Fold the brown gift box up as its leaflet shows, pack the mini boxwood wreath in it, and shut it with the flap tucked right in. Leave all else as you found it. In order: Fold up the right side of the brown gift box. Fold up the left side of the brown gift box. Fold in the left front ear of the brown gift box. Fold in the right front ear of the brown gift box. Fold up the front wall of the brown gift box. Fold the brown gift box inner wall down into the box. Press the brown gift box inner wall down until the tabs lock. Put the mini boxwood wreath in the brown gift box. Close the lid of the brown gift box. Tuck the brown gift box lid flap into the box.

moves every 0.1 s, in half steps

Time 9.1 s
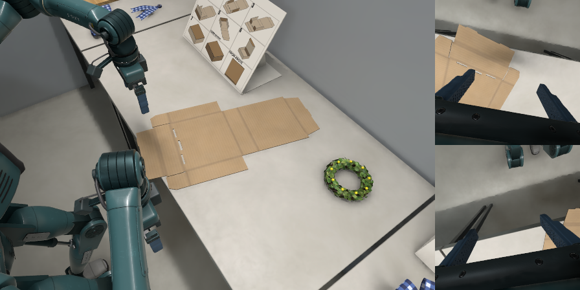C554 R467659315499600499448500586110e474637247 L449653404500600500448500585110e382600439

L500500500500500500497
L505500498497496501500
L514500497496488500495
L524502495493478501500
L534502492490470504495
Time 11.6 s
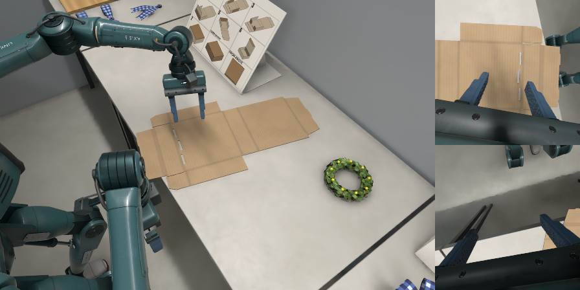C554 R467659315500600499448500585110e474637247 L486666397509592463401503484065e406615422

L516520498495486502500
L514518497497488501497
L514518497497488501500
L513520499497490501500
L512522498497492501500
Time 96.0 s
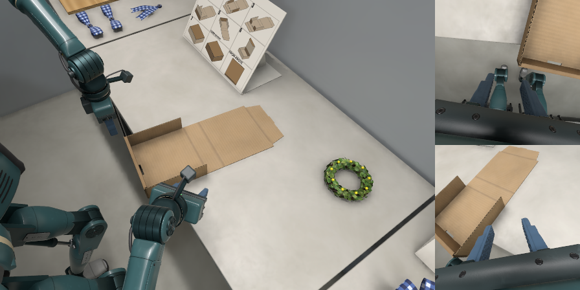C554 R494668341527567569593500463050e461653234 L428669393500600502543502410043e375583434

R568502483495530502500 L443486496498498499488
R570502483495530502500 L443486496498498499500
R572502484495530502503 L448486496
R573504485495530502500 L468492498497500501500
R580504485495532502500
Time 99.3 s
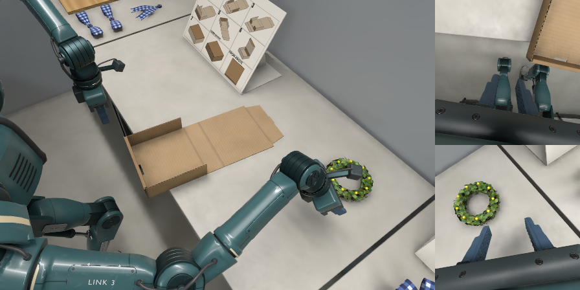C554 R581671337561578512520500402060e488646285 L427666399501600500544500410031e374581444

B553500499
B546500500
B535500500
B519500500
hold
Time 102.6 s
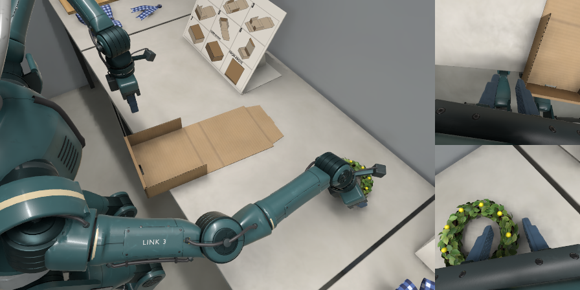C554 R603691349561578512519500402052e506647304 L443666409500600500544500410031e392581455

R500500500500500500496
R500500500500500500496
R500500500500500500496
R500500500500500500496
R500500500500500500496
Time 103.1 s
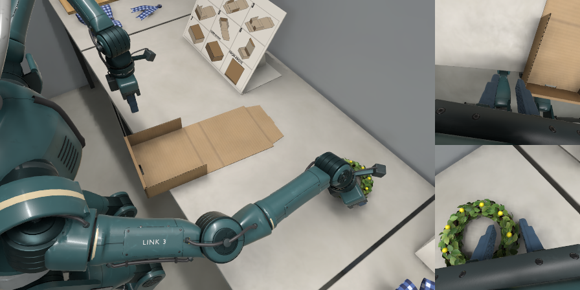C554 R603691349561578512520500402042e506647304 L443666409500600500544500410031e392581455

R500500500500500500496
R500500500500500500496
R500500500500500500496
R500500500500500500496
hold
R500500500500500500496
hold
R500500500500500500505
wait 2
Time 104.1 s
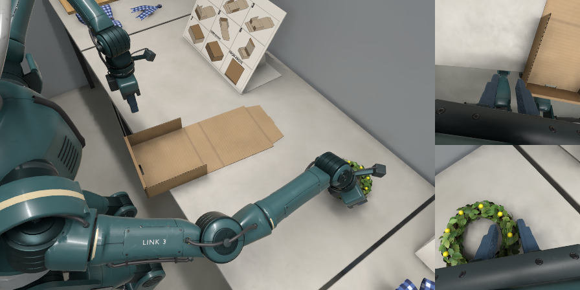C554 R603691349561578512519500402035e506647304 L443666409500600500544500410031e392581455

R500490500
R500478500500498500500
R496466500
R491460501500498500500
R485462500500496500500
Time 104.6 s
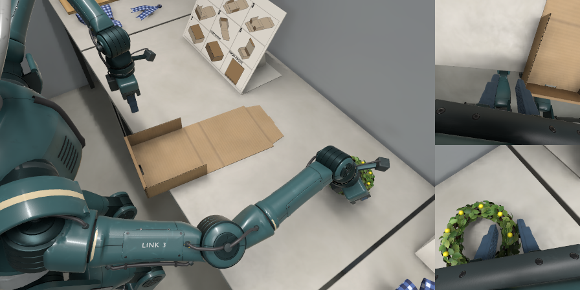C554 R602683349561578513521500402035e506646301 L443666409500600500544500410031e392581455

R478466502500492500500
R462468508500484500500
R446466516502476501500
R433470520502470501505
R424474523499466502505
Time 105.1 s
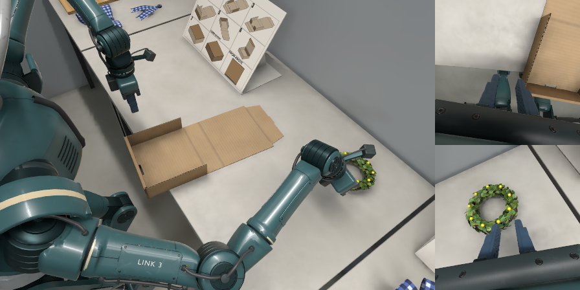C554 R588674353557578526541500409025e506649289 L443666409500600500544500410031e392581455

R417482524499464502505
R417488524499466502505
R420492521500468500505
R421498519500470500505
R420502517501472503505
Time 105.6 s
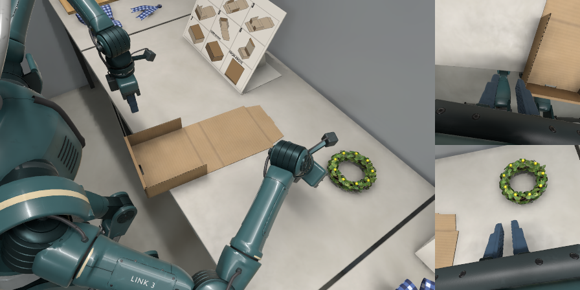C554 R566671359547578541566500425012e502651277 L443666409500600500544500410031e392581455

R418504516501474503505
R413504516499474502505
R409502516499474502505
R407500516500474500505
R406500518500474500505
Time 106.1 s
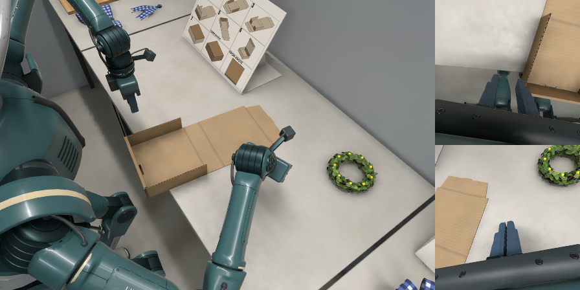C554 R541671363536578551582500443000e499653269 L443666409500600500544500410031e392581455

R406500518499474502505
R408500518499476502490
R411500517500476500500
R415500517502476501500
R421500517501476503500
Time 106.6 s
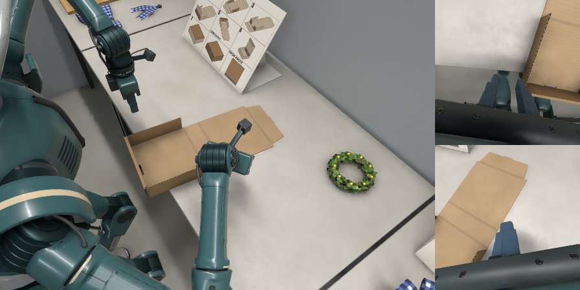C554 R517671368523578558593500463000e497655266 L443666409500600500544500410031e392581455

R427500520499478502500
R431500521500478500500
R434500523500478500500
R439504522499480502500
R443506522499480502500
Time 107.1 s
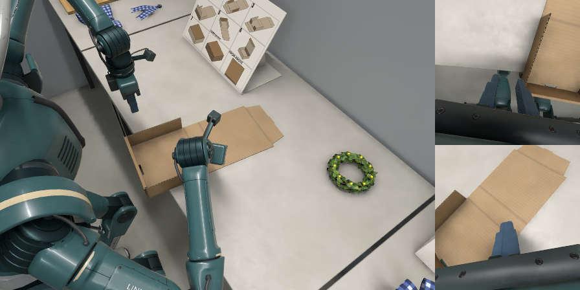C554 R499672374511578561598500482000e498657271 L443666409500600500544500410031e392581455

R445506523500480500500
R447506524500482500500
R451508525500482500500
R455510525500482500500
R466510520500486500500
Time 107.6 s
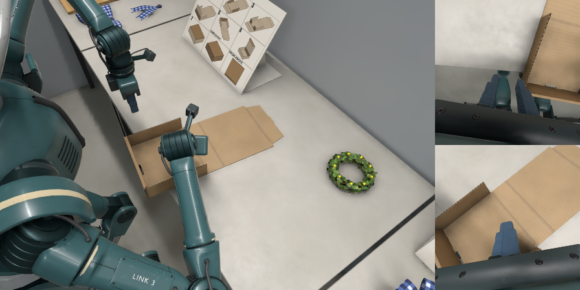C554 R485674380500578562600500499000e498661278 L443666409500600500544500410031e392581455

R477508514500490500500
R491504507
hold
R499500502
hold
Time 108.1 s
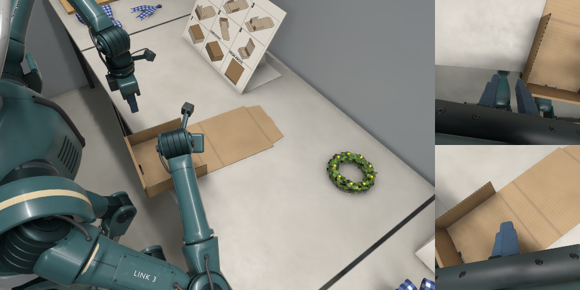C554 R483675382498578562600500502000e498662281 L443666409500600500544500410031e392581455

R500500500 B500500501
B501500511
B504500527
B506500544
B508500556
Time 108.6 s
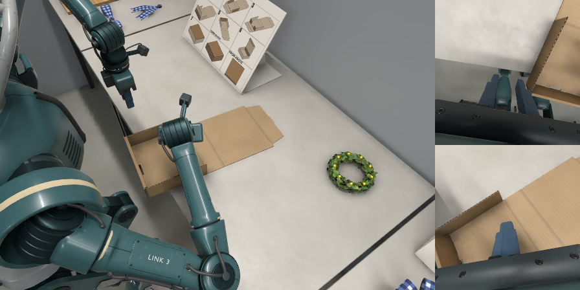C554 R480675392492578562599500512000e504662290 L437666414500600500552500415031e385581456

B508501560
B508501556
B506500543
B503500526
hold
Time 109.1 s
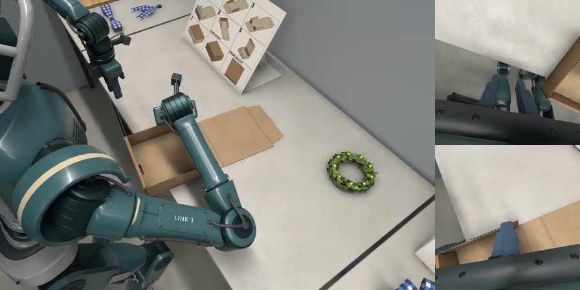C554 R473675407483579559596500528000e513662313 L427666423500600500565500424031e366581454

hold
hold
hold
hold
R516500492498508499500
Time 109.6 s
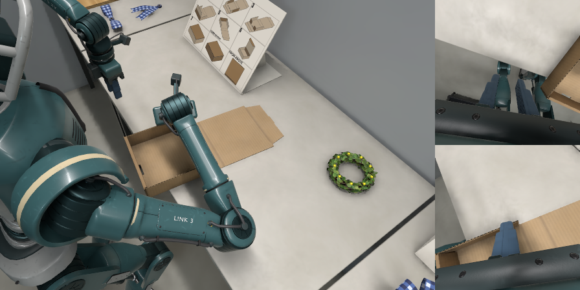C554 R473675407483579560596500527000e513662313 L427666422500600500565500424031e366581454

R534498481497516500514
R555496471494524501508
R569496465493530500509
R576496462493532500500
R576496462493532500504
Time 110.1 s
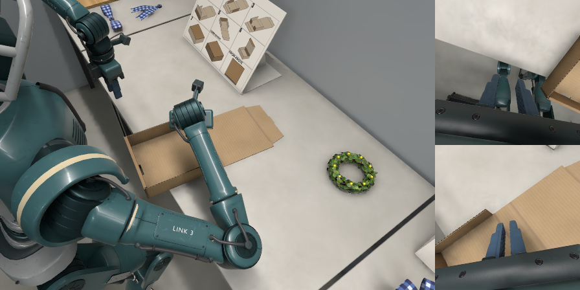C554 R490674398498582558600501501014e515658302 L427666422500600500565500424031e366581454

R576498462493534500500
R573500463494534501504
R572500464494532501500
R574500465494532501503
R574500465494530501500
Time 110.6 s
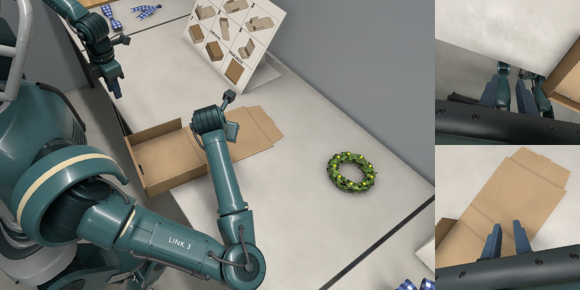C554 R511674388515585551596501471021e515652291 L427666422500600500565500424031e366581454

R575498467494530501504
R574498468494530501500
R573500470494530501503
R574500468496530502500
R573498467496530502504
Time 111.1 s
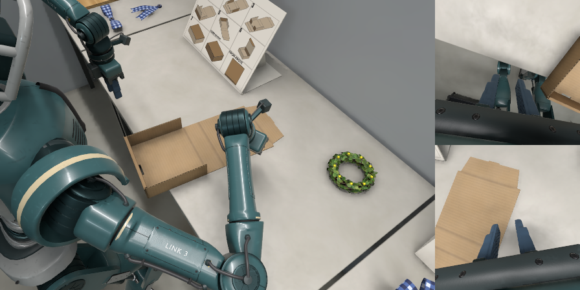C554 R531673378526587541584501445032e515648285 L427666422500600500565500424031e366581454

R574500468496530502500
R575500471497530500503
R572502471497530500500
R572502471499530502504
R572502471499530502500
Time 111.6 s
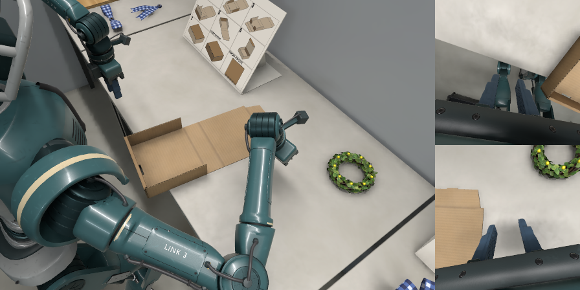C554 R551674370535589530565501424039e515646284 L427666422500600500565500424031e366581454

R569502475498528503503
R571502476498530503500
R572502477498530503503
R574504475498530503500
R574504475496530505503
